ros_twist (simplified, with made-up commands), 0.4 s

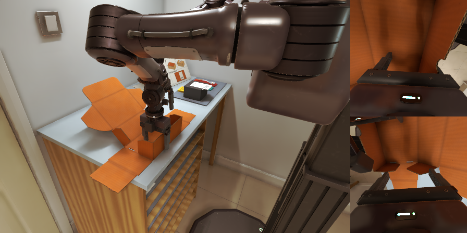R 501 -100 103, -14 0 -99, 99 -2 -14, 110. L 431 41 17, -4 0 -100, -100 2 4, 90. Base. Camera 85 568 513, 39 -77 -51, -88 -47 4

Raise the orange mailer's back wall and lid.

right_twist: {linear: {x: -0.023, y: 0.000, z: -0.002}, angular: {x: -0.01, y: 0.01, z: -0.01}}
right_gripper: {position: 0.070}
left_twist: {linear: {x: 0.000, y: 0.000, z: 0.000}, angular: {x: 0.00, y: 0.00, z: 0.00}}
left_gripper: {position: 0.090}
cmd_vel: {linear: {x: 0.000, y: 0.000}, angular: {z: 0.000}}
